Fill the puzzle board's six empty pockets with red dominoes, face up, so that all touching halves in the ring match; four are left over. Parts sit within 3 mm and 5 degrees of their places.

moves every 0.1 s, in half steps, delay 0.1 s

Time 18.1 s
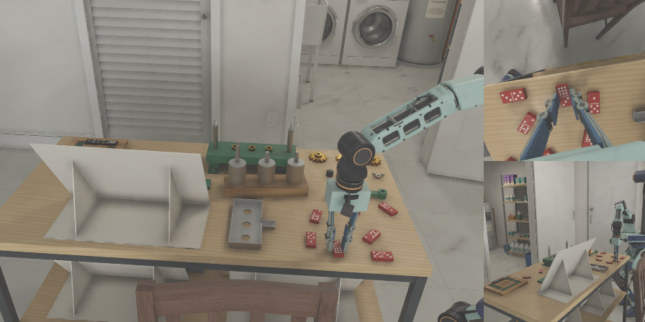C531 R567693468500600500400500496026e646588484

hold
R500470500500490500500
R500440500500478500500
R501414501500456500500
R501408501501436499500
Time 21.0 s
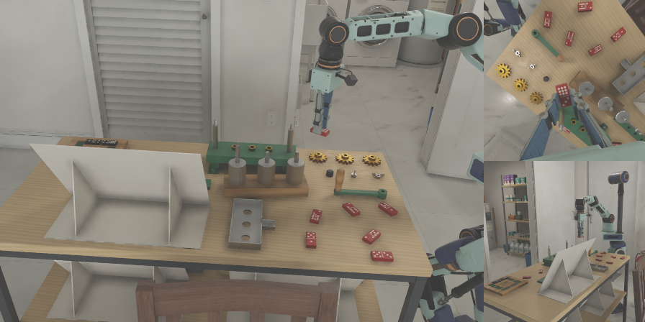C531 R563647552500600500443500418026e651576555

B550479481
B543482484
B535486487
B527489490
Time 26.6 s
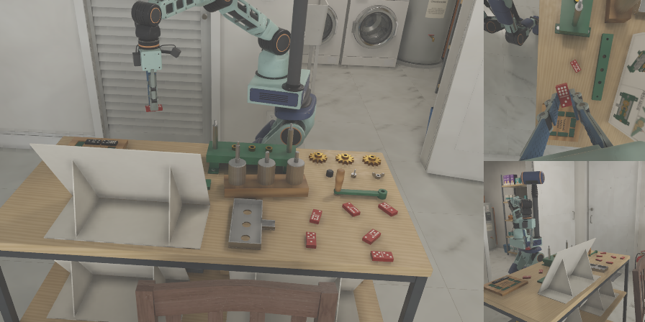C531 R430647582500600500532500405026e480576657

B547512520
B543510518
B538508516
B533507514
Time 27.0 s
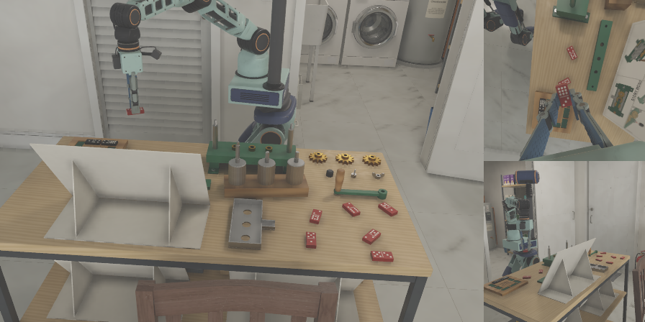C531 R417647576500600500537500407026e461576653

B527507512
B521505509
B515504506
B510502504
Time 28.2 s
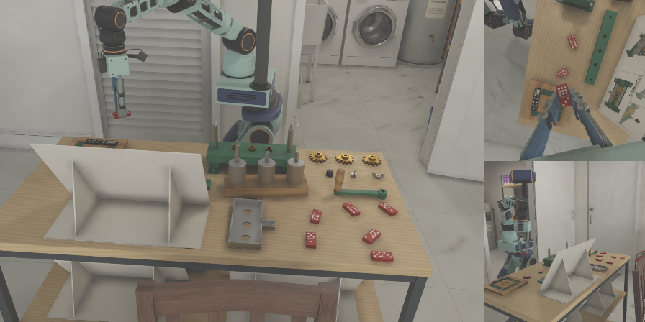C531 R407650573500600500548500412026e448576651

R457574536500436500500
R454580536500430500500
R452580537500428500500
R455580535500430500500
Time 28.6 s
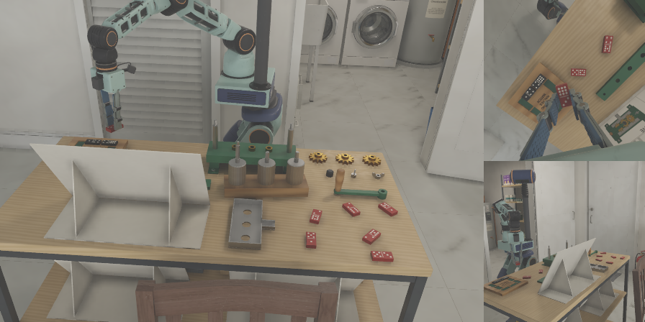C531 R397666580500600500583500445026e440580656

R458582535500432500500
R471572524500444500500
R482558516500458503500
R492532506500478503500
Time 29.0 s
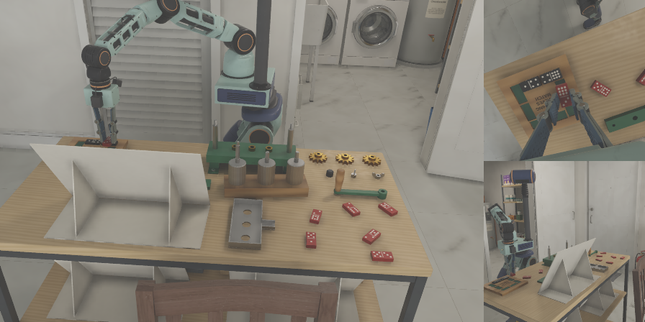C531 R390682587501600500599499488026e432587660

R499510501
R500498500500500500500
hold
R500500500
R501508501
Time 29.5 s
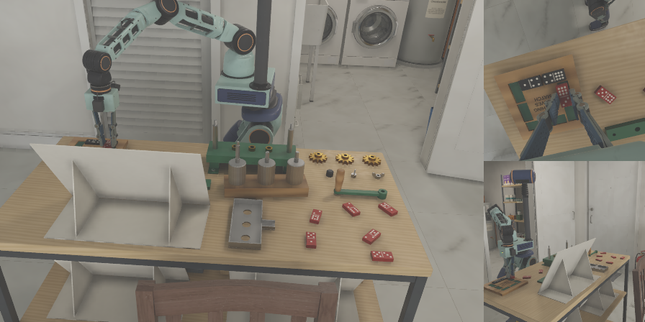C531 R389685587500600500600500494026e431589661

R503516500
R503516500
R501514499
R500512500
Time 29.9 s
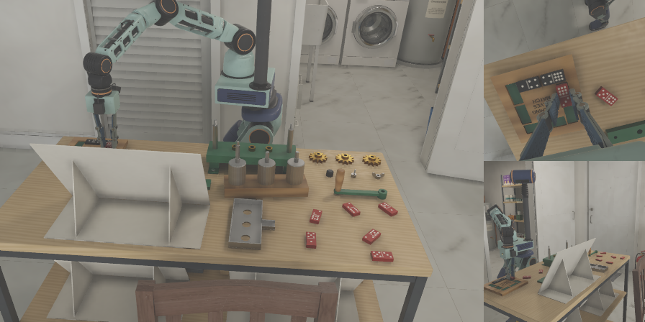C531 R390688587500600500600500494026e431590660

R500512500
hold
hold
hold
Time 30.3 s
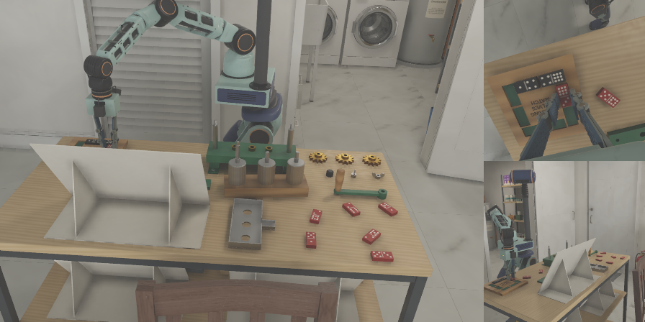C531 R390690587500600500600500494026e431591660

hold
R500502500500500500514
hold
hold
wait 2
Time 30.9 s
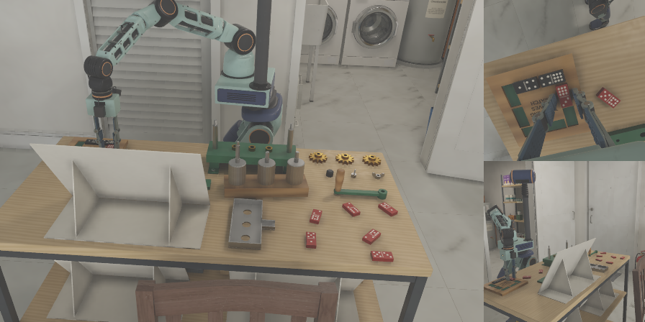C531 R390690587500600500600500494040e430591660

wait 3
R504474507500508500500e499486510
R513448515500520500500
R527436535500540500500
R542442552500560500500
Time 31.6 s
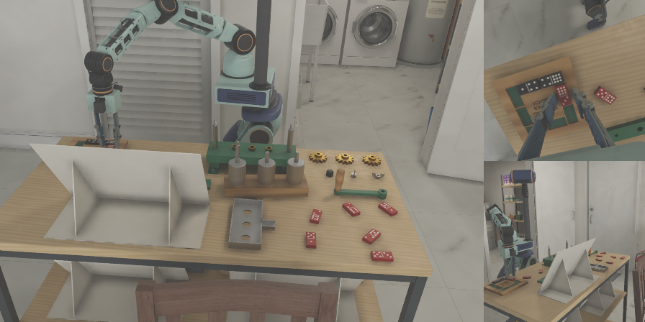C531 R391685589500600500599500487040e431587662

R550452566500570500500
R553462569500570497500
R548472560500558497500
R537480548501540499500
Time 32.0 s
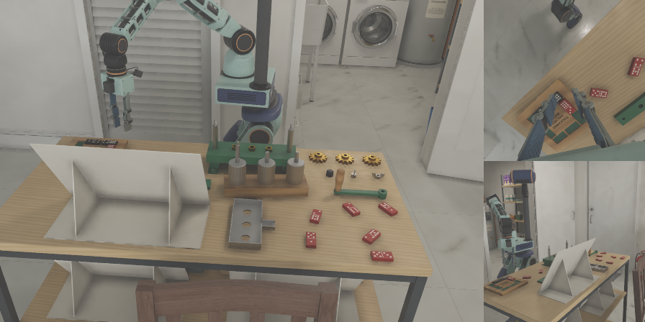C531 R401674602499600500581500442040e440567673

R523490528501522499500
hold
hold
R499500499501500499500
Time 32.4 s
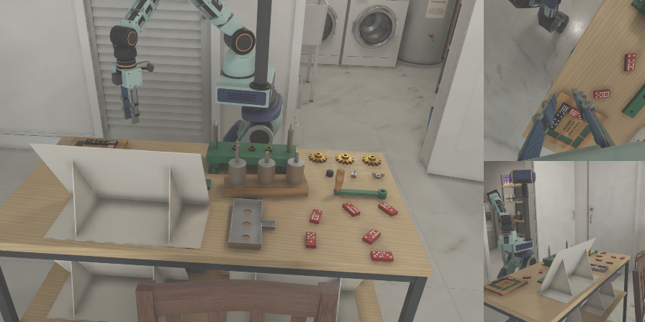C531 R406671608499600500569500427040e445560677

hold
R500500500
B496500499
B491499498
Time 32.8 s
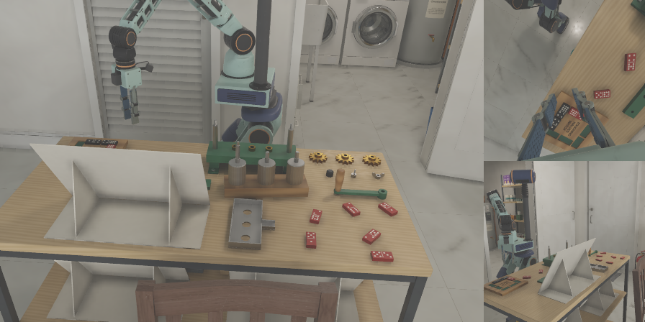C531 R406671608500600500569500427040e445561676

B484498497
B477497496
B471497494
B465497493
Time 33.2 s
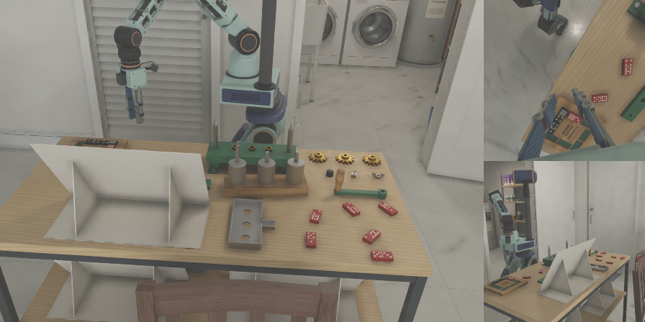C531 R412671609500600500568500427040e451561677

B459496492
B455495491
B450495490
B445495489
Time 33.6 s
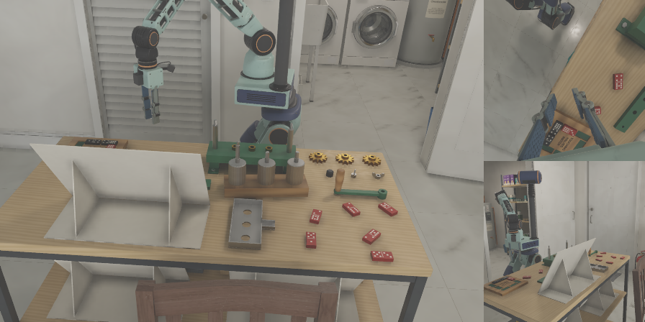C531 R427671610500600500566500425040e467561677

B441494489
B437494488
B434494487
B431494486
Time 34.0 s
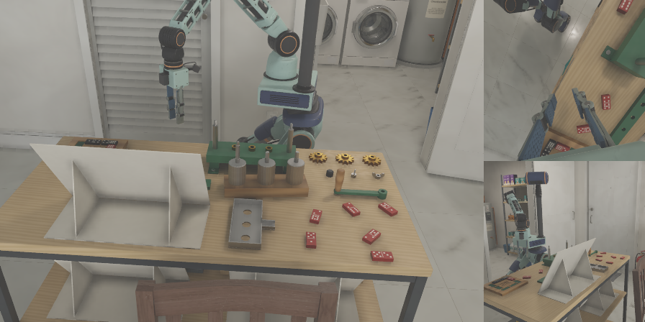C531 R449671611500600500564500423040e492561677

B430493486
B429493486
B428493486
B427493486
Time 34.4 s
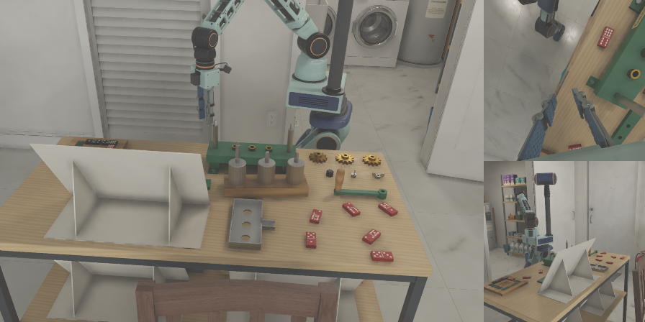C531 R476671611500600500560500420040e521561675

B429493486
B428493486
B431494486
B433494487
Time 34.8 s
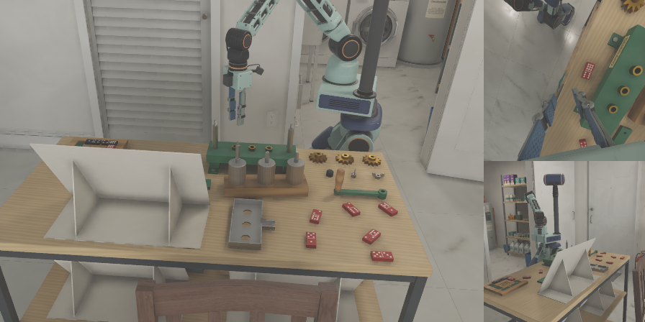C531 R504671610500600500557500418040e552561672

B436494487
B439494488
B443494489
B448495490
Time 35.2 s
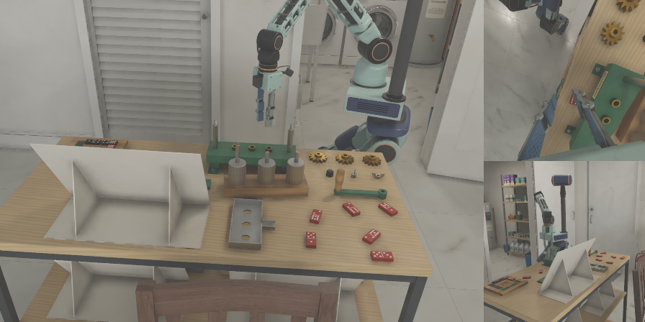C531 R528671608500600500554500416040e579561668

B453495490
B458496491
B463496493
B469497494
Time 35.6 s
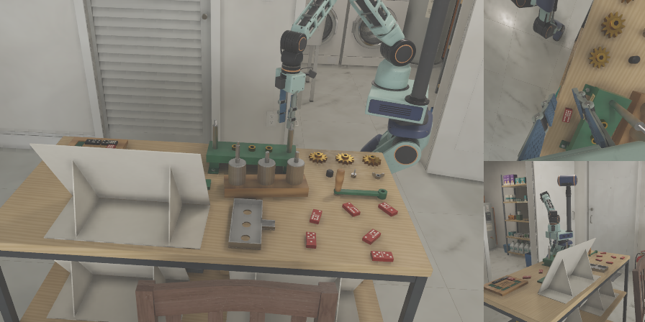C531 R547671607500600500551500414040e599561665

B475497495
B481498496
B488499498
hold
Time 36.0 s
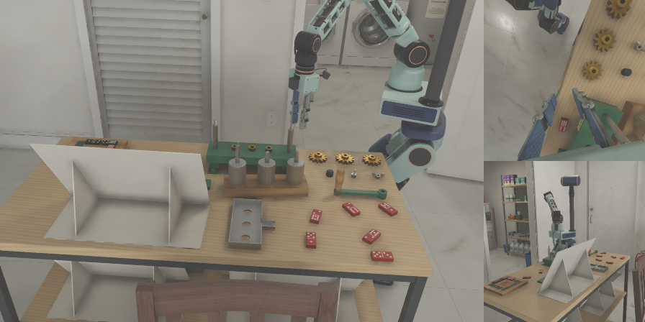C531 R557671605500600500550500413040e610561663

B495501499
B488504498
B477507496
B466511493
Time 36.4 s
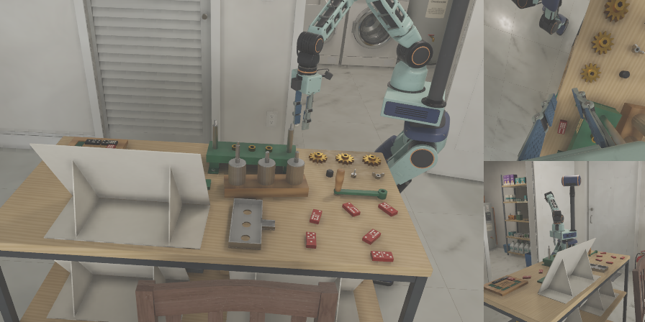C531 R559671604500600500549500413040e613561661

B457514491
B450516490
B444518489
B440520488
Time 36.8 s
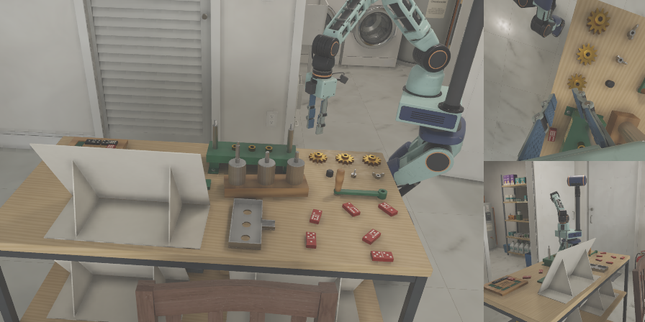C531 R571671595500600500547500412040e626561651

B437521488
B437521488
B437520487
B440520488
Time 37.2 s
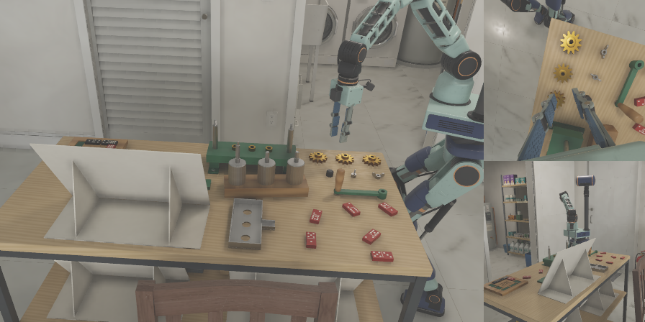C531 R590671580500600500544500410040e647561634

B445518489
B452516490
B458513492
B467510494
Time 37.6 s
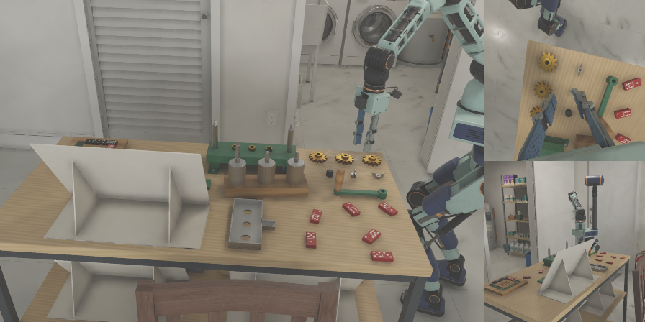C531 R606671566500600500541500409040e665561618

B477508495
B488504497
B496502500
B499504504
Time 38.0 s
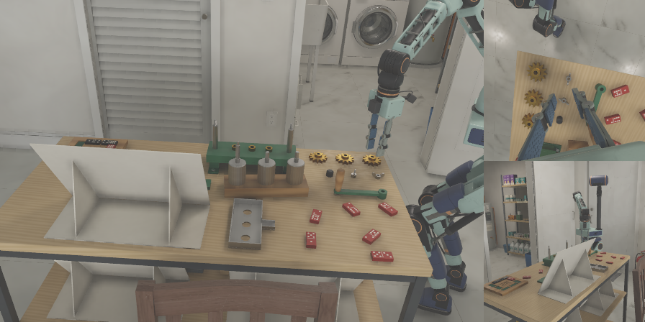C531 R613671560500600500539500408040e673561611

B499510509
B498517513
B496522517
B495526521
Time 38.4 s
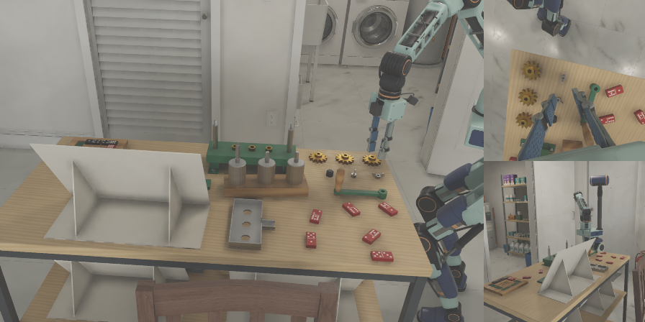C531 R613671553500600500542500409040e671561606

B494530525
B494533527
B494535529
B494536529
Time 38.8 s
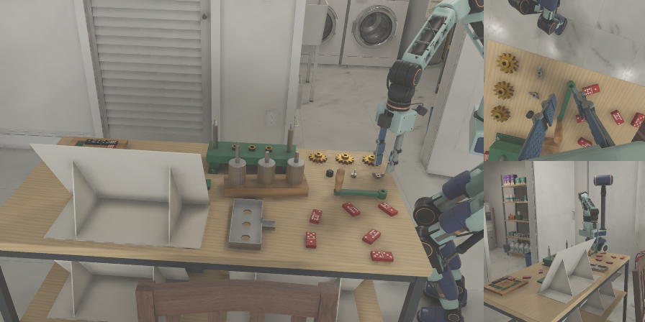C531 R613671532500600500548500412040e668561588

B493535528
B493535528
B494532527
B495529525
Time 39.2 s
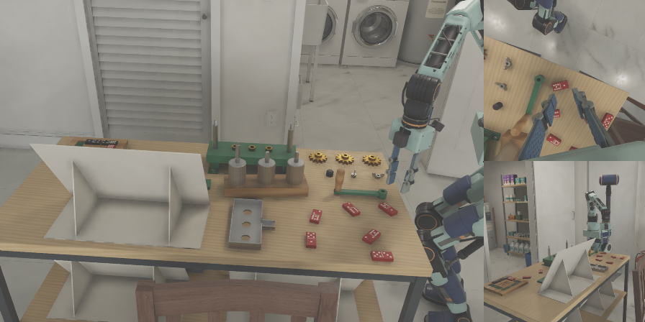C531 R616671506500600500555500417040e666561567

B496526521
B497522517
B497516513
B498510509
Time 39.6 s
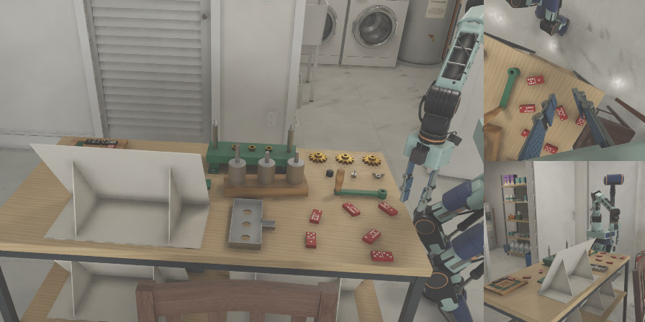C531 R619671486500600501561500421040e665561551

B499505505
hold
hold
R481506485500514500500
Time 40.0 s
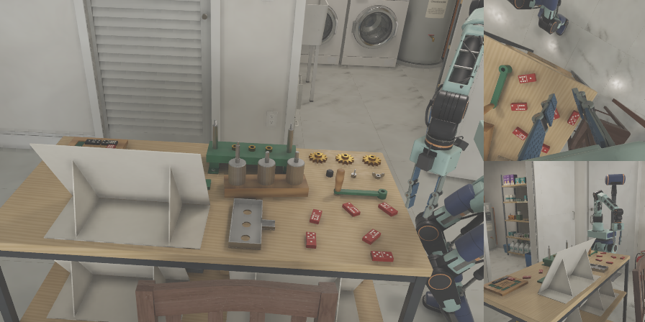C531 R621671482500600500562500422040e665561547

R457514467500530500500
R436524449500546500500
R424526440499558501500
R418534435499564501500
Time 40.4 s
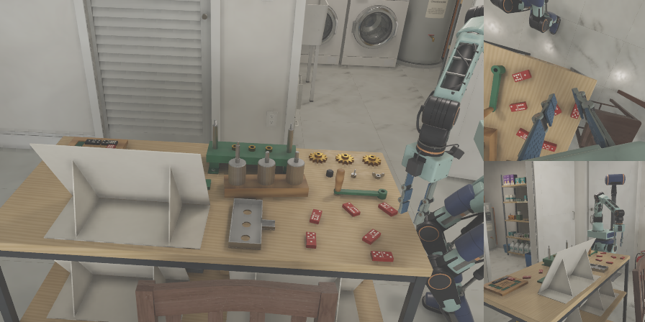C531 R613674476500600501545500411040e661568540

R423540439499562501500
R441546454499552501500
R467544474499536501500
R486526489499518501500
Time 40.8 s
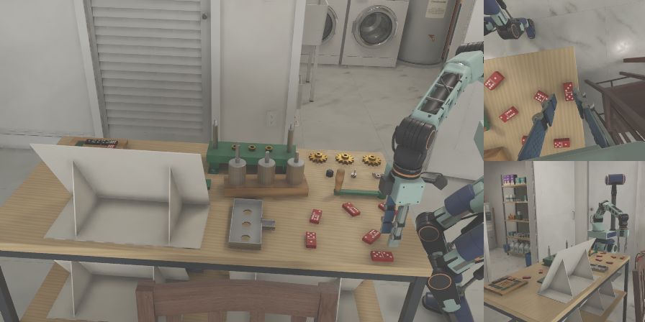C531 R597682463501600501502501400040e654589525

R493510496
hold
R500500500500500503500
hold
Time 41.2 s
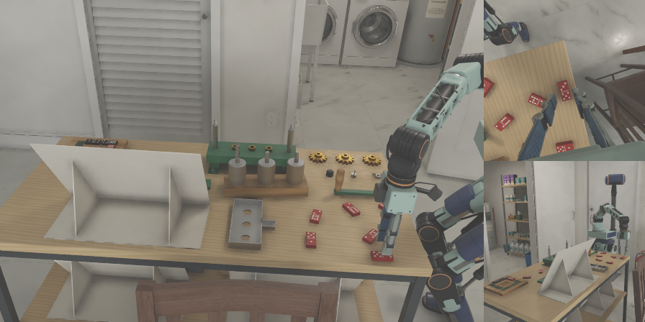C531 R595686462501600500494500400040e653593523

hold
R500514500
R501530499
R501534499
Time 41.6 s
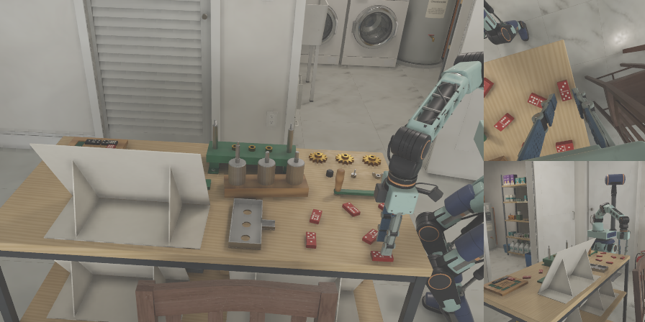C531 R595687462500600500494500400040e653593523

R500526500
R500516500
R500510500
hold
